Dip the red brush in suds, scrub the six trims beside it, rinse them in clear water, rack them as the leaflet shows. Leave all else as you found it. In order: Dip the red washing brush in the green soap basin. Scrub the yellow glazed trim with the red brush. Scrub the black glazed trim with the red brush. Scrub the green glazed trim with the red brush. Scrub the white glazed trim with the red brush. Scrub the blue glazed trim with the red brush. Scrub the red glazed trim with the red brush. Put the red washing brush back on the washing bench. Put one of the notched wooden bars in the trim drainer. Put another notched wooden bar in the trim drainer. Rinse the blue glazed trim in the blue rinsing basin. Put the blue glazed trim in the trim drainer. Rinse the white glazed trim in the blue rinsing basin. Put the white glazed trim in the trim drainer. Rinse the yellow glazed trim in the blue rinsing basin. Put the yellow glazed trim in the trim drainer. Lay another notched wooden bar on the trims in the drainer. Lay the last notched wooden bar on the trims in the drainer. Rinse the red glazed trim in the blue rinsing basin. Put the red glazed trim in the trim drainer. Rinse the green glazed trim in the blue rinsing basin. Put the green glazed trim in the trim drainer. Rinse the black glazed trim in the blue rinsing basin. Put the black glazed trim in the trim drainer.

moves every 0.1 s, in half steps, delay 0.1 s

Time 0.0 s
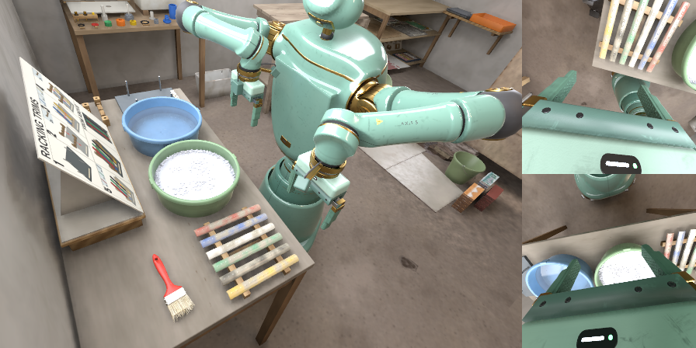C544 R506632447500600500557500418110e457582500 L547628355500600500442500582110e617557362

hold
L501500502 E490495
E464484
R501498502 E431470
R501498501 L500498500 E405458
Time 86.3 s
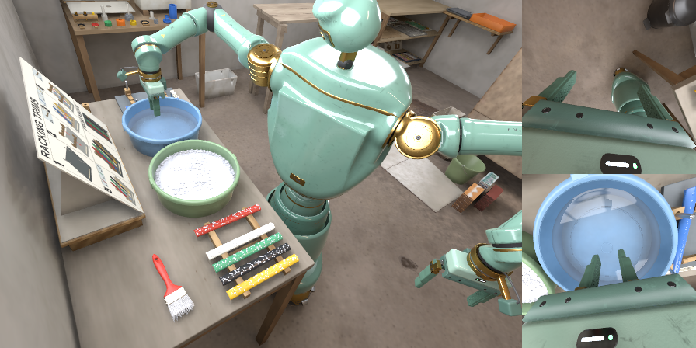C544 R430657469500600501447499585032e469589527 L629650319500600500405500530110e679565362

R547500404
R546498406
R549498405
R550500407
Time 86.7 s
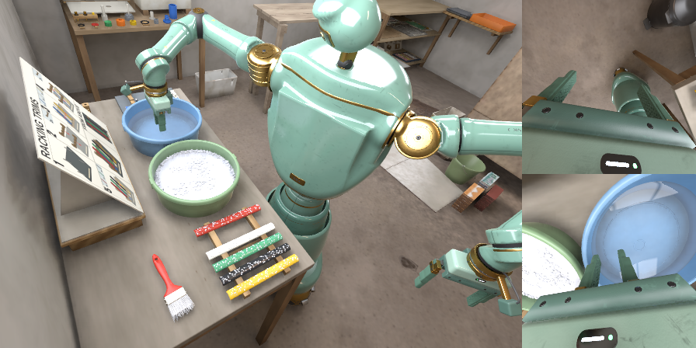C544 R440657448500600501447499585032e458594517 L629650319500600500405500530110e679565362

R552500407
R552498407
R552498407
R552498407e460524402
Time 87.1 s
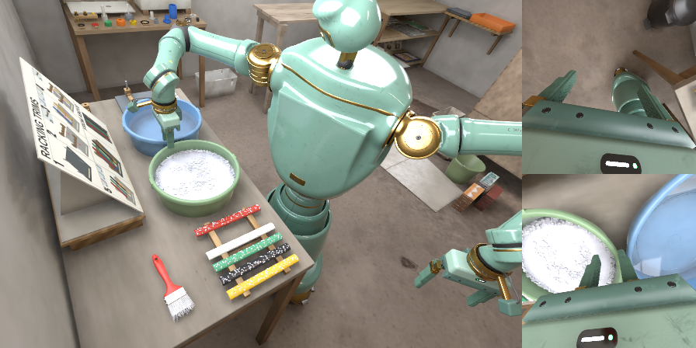C544 R451657428500600500448499585032e448602499 L629650319500600500405500530110e679565362

R552498409
R554498410
R556500410
R558500412
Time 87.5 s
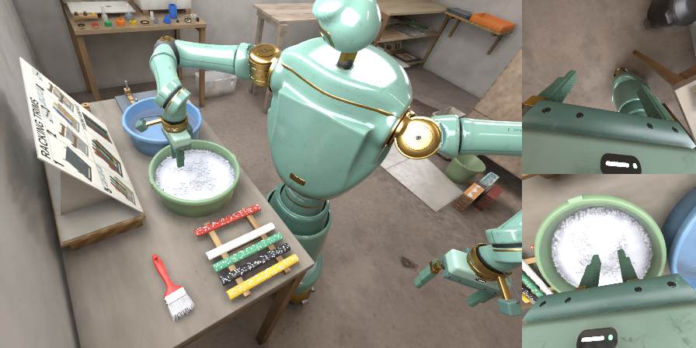C544 R463657408500600500447499585032e442606476 L629650319500600500405500530110e679565362

R558500412
R559498413
R561498413
R563498415
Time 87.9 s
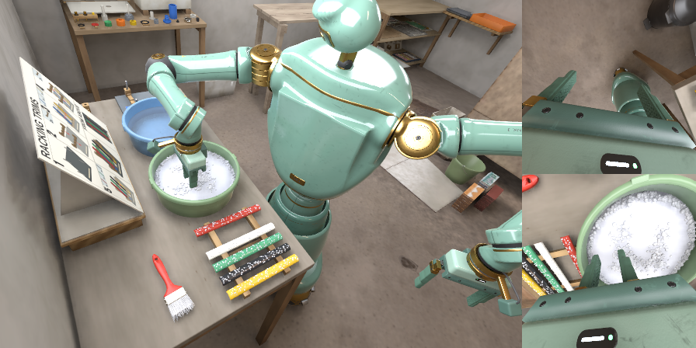C544 R475657388500600501447499585032e443609452 L629650319500600500405500530110e679565362

R563498417
R565498418
R567498416
R567500418
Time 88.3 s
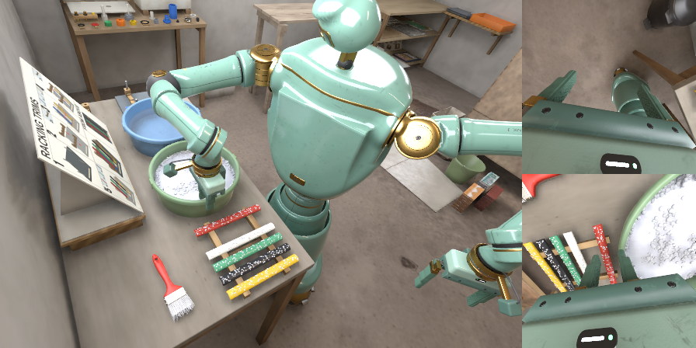C544 R489657370500600501448499585032e451609430 L629650319500600500405500530110e679565362

R566500422
R553498436
R538498454
R520500475
